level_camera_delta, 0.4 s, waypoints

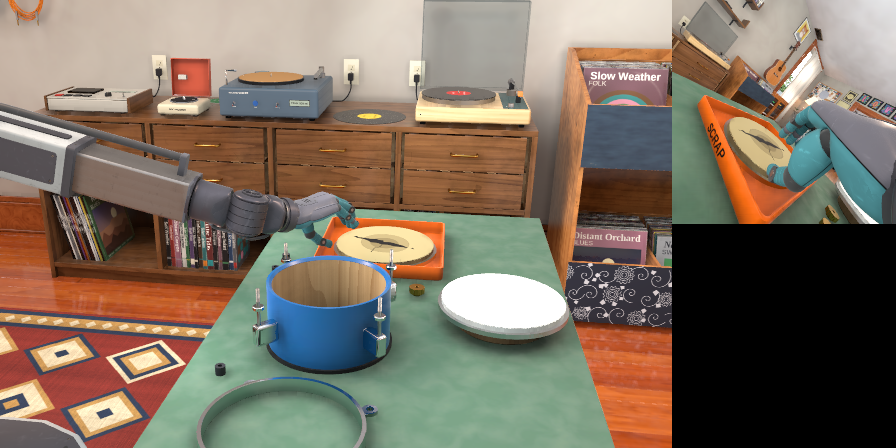R 1 518 1349, 50 78 37, 63 -62 47, 42, tips 15 19 122, 21 78 123, 4 75 123, -12 76 119, -27 77 107. Base. Camera 592, 0 35 94, 100 0 0

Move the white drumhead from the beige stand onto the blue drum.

R500376500500500500498t500500500i500497500m500500500r500500500l500501500 B500500500
